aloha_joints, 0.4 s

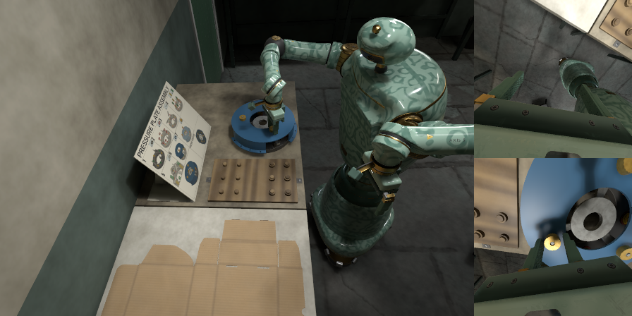R joints 109 27 -90 109 -120 111 35, 455 -79 86, 0 -1 -100, 19 -98 1, 38. L joints 43 136 -14 134 164 -96 50, 284 378 221, 0 0 -100, 0 -100 0, 110. Torso joints 237. Base. Camera 661 785 925, -3 -66 -75, -99 14 -8
[0.753, 2.382, -0.238, 2.332, 2.864, -1.675, 0.873, 1.00, 1.903, 0.477, -1.574, 1.905, -2.089, 1.940, 0.604, 0.35, 0.237, 0.000, 0.000, 0.000]

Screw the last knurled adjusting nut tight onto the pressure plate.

[0.753, 2.382, -0.238, 2.332, 2.864, -1.675, 0.873, 1.00, 1.994, 0.472, -1.677, 1.907, -1.979, 1.825, -0.299, 0.35, 0.237, 0.000, 0.000, 0.000]
